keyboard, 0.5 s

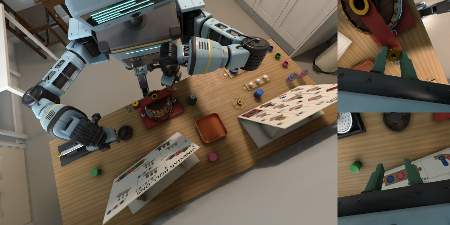R -314 674 110, 0 100 -1, 90 1 43, 42. L -40 656 387, -1 100 0, 36 0 93, 27. Base. Camera 851, -8 93 35, 100 9 0

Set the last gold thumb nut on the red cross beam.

L> f10 x27
